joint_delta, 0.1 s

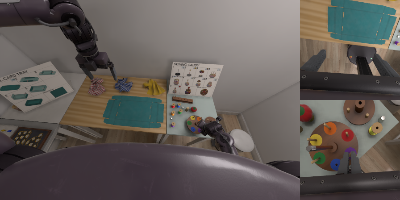R joints -32 22 8 110 -17 -63 65, 340 -372 94, 26 -23 -94, -66 -75 0, 4. L joints 139 45 -131 108 -77 30 145, 462 250 463, 0 0 -100, 0 -100 0, 110. Torso joints 876. Base. Camera 122 4 822, 52 2 -85, 5 -100 0

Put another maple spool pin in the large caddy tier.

R505505489480509512498496 L498497500497500501500500 B500500500
